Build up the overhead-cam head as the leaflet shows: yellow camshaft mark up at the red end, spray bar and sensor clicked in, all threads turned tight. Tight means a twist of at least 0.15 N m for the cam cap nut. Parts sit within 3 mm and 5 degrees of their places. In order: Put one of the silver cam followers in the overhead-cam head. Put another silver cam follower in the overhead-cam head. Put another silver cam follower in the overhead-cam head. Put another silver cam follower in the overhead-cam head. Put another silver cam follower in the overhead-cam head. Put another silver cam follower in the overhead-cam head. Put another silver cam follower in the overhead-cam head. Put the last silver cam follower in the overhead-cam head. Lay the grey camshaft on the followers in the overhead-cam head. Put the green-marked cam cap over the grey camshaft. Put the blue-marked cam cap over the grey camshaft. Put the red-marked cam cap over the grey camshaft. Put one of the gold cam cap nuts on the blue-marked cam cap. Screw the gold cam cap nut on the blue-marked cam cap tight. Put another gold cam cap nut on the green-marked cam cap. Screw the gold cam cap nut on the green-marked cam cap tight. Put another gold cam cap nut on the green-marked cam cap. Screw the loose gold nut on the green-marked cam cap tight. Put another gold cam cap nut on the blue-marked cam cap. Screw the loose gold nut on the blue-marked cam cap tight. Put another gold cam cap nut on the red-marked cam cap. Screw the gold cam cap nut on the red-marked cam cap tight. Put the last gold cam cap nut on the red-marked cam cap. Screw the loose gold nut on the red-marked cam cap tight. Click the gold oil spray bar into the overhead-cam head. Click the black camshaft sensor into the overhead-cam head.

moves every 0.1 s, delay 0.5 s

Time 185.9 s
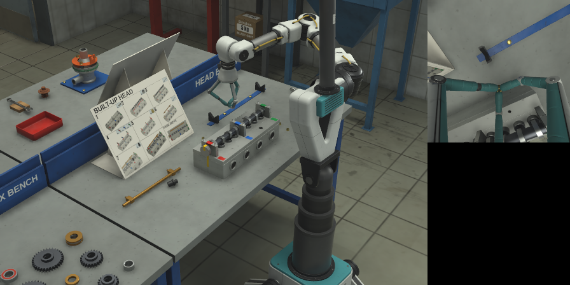C533 R509823811500600501600500499006t500492667i509505667m492505667e594746849

R504490456499480499500
R503496466500485499500
R502501476500490500500
R501503486
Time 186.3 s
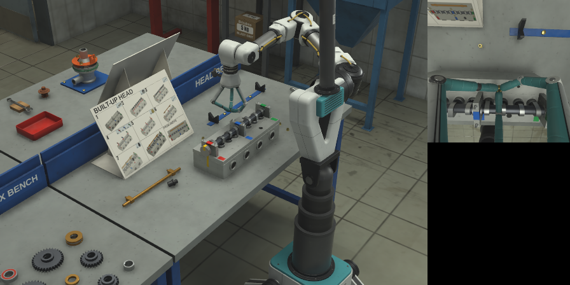C533 R512817788500600500589500545006t500492667i509505667m492505667e584741845

R500502493499498500500
hold
Rt500504498i493497496m507496496
hold
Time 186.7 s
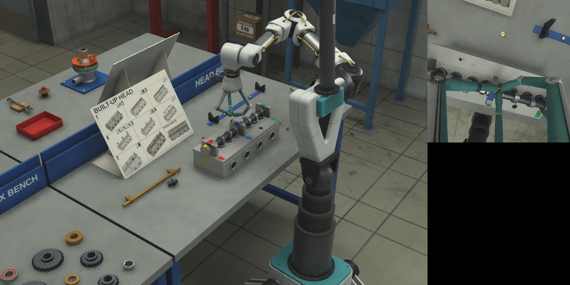C533 R513814774500600500576499564006t500492667i509505667m492505667e576739840

hold
R501500499501490500500e502499501
R501501500501481501500
R501502500501481501500
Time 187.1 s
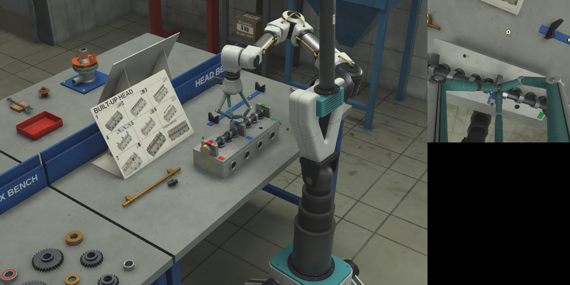C533 R513815772500600500575500567006t500492667i509505667m492505667e575739840

R500503499
R500504499
R500504498
R500503498
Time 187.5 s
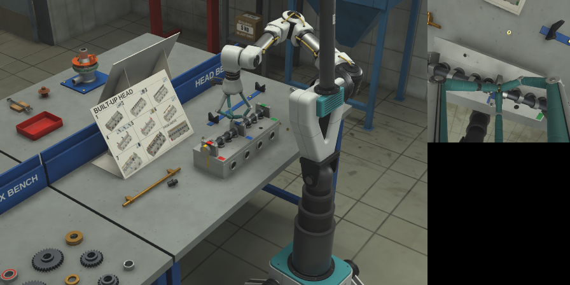C533 R513815772500600500573500568006t500492667i508505667m492505667e575739840

hold
hold
hold
hold
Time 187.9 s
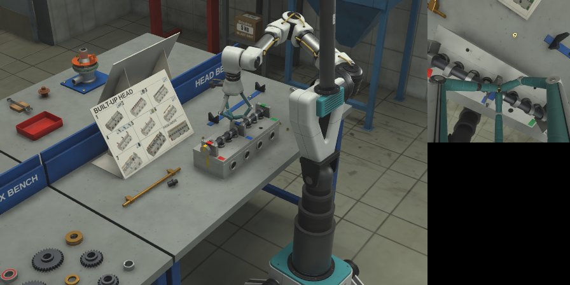C533 R513816772500600500561500579006t500492667i508505667m492505667e575740840

hold
R500500499
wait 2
R500500500500523500500t500507496i491495495m510495494
R501499500500546500500t500508495i490495494e504491500
R501499500500564500500
R501499500500571500500i490495494
R501499500500574500500e503486497
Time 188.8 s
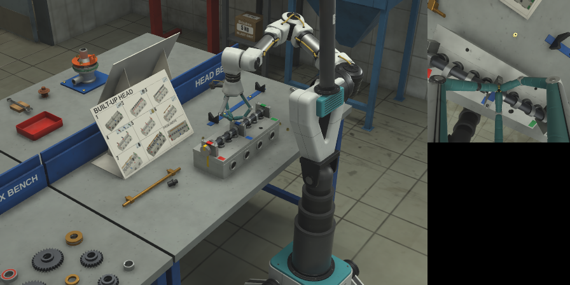C533 R513817772500600500561500579006t500491667i508505666m492505667e575741840

R501499500500575500500
R501499499500575500500
R501499499500575500500e503486497
R501499499500575500500
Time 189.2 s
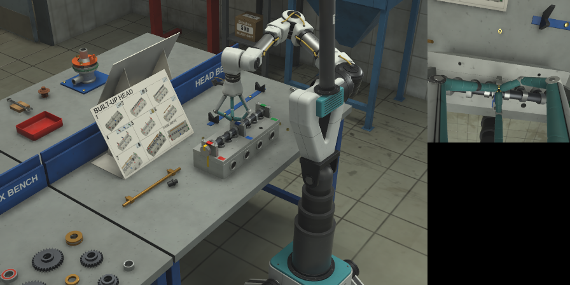C533 R513817772500600500591500543005t500492667i508505666m492505666e575739840

R501499499500574500500e503485496
R501499499500574500500
R501499499500574500500e505483496
R500499499500575500500
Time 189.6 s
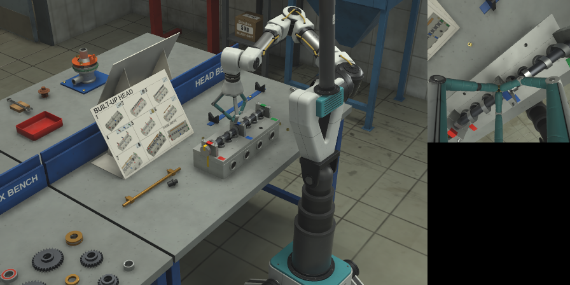C533 R513817772500600500596500472005t500492667i508505666m492505667e575734839

R501499499500575500500
R500499499500575500500t500507496i491494494m511494493e504482494
R500499499500574500500
R500499499500574500500
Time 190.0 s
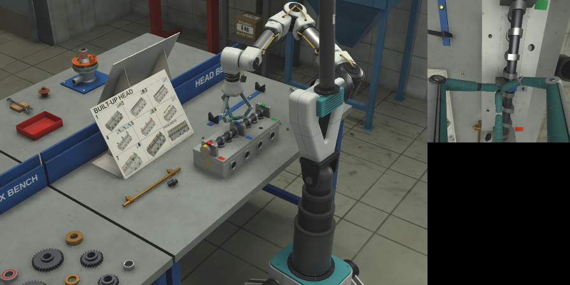C533 R513817772501600500544500410006t500492667i508505666m491505667e576730837

R500499499500574500500e503480491
R500499499500574500500
R500499499500575500500
R500499499500575500500e502479488
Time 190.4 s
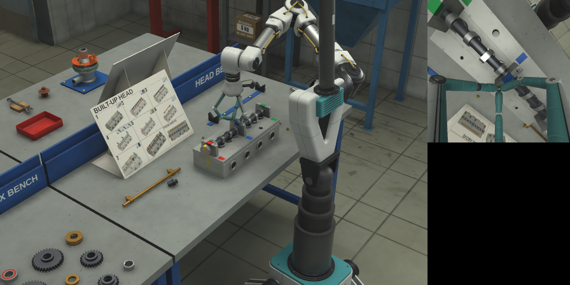C533 R513817772500600499454500411006t500492666i508505666m492505666e577724836

R500499499500575500500
R500499499500574500500e502476485
R500499499500574500500
R500498499500574500500e502475482
